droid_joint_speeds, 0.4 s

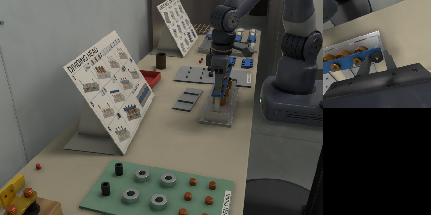R joints -47 24 100 0 56 -133, 321 279 131, 0 0 -100, 0 100 0, 38. Torso joints 548. Base. Camera 229 1251 551, 25 -85 -46, -96 -28 -1

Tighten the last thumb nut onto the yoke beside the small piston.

[0.00, 0.00, 0.00, 0.00, 0.00, -1.28, 0.79, 0.000, 0.000, 0.000, 0.000]
